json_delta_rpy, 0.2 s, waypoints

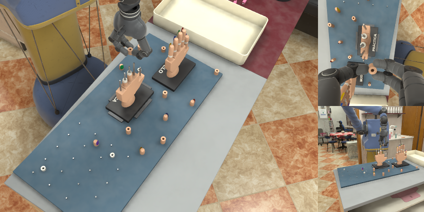R 625 10 233, 0 1 -100, -95 -32 -1, 6, tips 0 -15 158, 15 13 160, -15 13 160. Camera 1225 -416 1101, -37 36 -85, 63 78 6

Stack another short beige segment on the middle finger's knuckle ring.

{"arm": {"position": {"x": 36.0, "y": -37.7, "z": 27.7}, "rotation": {"roll": -0.5, "pitch": -0.1, "yaw": -1.8}, "grip": 0.00, "thumb": {"thumb_x": 0.0, "thumb_y": 2.7, "thumb_z": -1.3}, "index": {"index_x": 0.0, "index_y": -1.8, "index_z": -1.3}, "middle": {"middle_x": 0.0, "middle_y": -1.7, "middle_z": -0.9}}}
